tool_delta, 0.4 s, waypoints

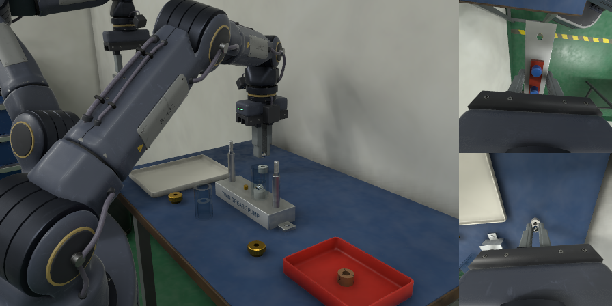R 65 316 921, 0 100 0, 84 0 54, 12. L -269 171 1135, 0 100 0, -84 0 -54, 43. Base. Camera 367, -1 33 94, 100 3 0

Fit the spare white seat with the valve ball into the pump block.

R498500520500500500496 L500500499500500500482
